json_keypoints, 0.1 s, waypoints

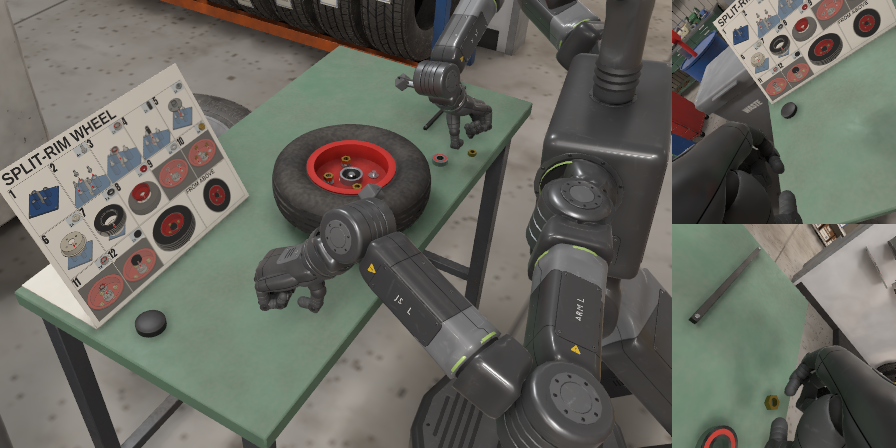R 278 -260 36, -22 7 -97, -30 -95 0, 14, tips 18 27 107, 17 67 108, 7 44 75, -10 40 66, -21 39 59. L 372 421 168, 0 0 -100, -100 0 0, 9, tips 18 -30 106, 18 -65 108, 6 -43 74, -10 -40 66, -22 -39 59. Base. Camera 42 1039 940, 29 -69 -66, -92 -39 0
{"right": {"points": [304.2, -268.0, 152.5, 283.1, -243.3, 35.7, 273.0, -275.8, 35.6], "thumb": [17.6, 26.6, 106.6], "index": [17.1, 67.2, 108.3], "middle": [6.6, 44.0, 74.8], "ring": [-9.9, 40.1, 65.8], "little": [-21.5, 39.0, 59.3]}, "left": {"points": [371.3, 421.1, 288.4, 357.1, 421.2, 168.4, 386.6, 421.2, 168.5], "thumb": [17.6, -29.5, 106.2], "index": [17.9, -64.6, 107.7], "middle": [6.4, -43.3, 74.0], "ring": [-9.9, -40.5, 66.1], "little": [-21.5, -38.7, 59.3]}, "base": [0.0, 0.0, 0.000]}

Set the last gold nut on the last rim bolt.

{"right": {"points": [284.0, -282.9, 142.5, 269.0, -254.1, 25.7, 251.7, -284.1, 25.7], "thumb": [17.6, 26.0, 106.7], "index": [16.9, 67.3, 108.3], "middle": [6.5, 43.5, 73.6], "ring": [-9.9, 40.6, 65.3], "little": [-20.9, 39.1, 58.9]}, "left": {"points": [372.1, 421.6, 289.1, 357.1, 421.5, 169.1, 386.7, 421.3, 169.1], "thumb": [17.5, -29.9, 106.3], "index": [17.9, -63.7, 107.7], "middle": [6.4, -43.3, 74.2], "ring": [-9.9, -40.3, 65.6], "little": [-21.5, -39.0, 58.7]}, "base": [0.0, 0.5, 0.000]}
